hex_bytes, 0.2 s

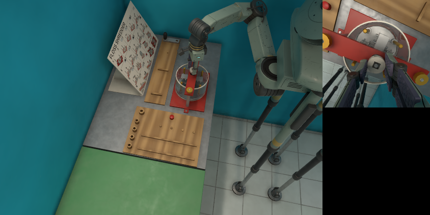R 154 1033 883, 0 100 0, -19 0 98, 32. Base. Camera 2009, 0 84 54, 100 0 0

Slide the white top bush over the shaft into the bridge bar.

802800869800800800CFC800800800
